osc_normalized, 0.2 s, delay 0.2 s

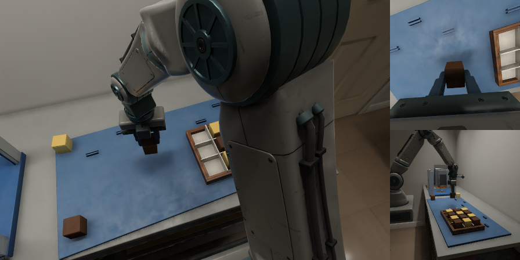R 503 148 140, 0 0 -100, -16 -99 0, 38. Base. Camera 130 134 696, 54 -18 -82, -31 -95 1

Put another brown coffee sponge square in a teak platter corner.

[0.047, -0.285, -0.001, 0.000, 0.007, 0.083, 0.34, 0.000, 0.000, 0.000]
